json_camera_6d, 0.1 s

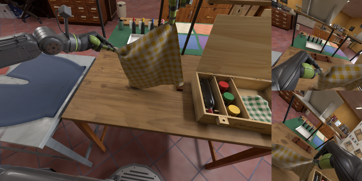R 117 -232 386, 8 53 84, 14 -84 52, 0, tips 14 40 125, 16 52 126, 6 45 63, -10 43 56, -22 41 51. L -104 -185 511, 85 29 44, 8 76 -64, 0, tips 13 -40 125, 17 -51 126, 6 -45 63, -10 -43 56, -22 -42 51. Base. Head 8 50. Camera 534, 0 -64 -77
{"right": {"position": [0.117, -0.232, 0.386], "rotation": [-0.987, -0.075, 0.145, 0.140, -0.844, 0.517], "gripper": 0.000, "thumb": [0.014, 0.040, 0.125], "index": [0.016, 0.052, 0.126], "middle": [0.006, 0.045, 0.063], "ring": [-0.010, 0.043, 0.056], "little": [-0.022, 0.041, 0.051]}, "left": {"position": [-0.104, -0.185, 0.511], "rotation": [0.520, -0.583, -0.624, 0.078, 0.760, -0.645], "gripper": 0.000, "thumb": [0.013, -0.040, 0.125], "index": [0.017, -0.051, 0.126], "middle": [0.006, -0.045, 0.063], "ring": [-0.010, -0.043, 0.056], "little": [-0.022, -0.042, 0.051]}, "base": [0.000, 0.000, 0.000], "head": [0.141, 0.873]}

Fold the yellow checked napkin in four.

{"right": {"position": [0.110, -0.239, 0.378], "rotation": [-0.978, -0.025, 0.205, 0.128, -0.851, 0.510], "gripper": 0.000, "thumb": [0.017, 0.059, 0.118], "index": [0.020, 0.034, 0.118], "middle": [0.007, 0.044, 0.063], "ring": [-0.010, 0.043, 0.056], "little": [-0.021, 0.041, 0.051]}, "left": {"position": [-0.096, -0.175, 0.520], "rotation": [0.444, -0.596, -0.670, 0.051, 0.763, -0.645], "gripper": 0.000, "thumb": [0.017, -0.059, 0.118], "index": [0.020, -0.033, 0.118], "middle": [0.007, -0.045, 0.063], "ring": [-0.011, -0.043, 0.056], "little": [-0.021, -0.041, 0.052]}, "base": [0.000, 0.000, 0.000], "head": [0.142, 0.873]}
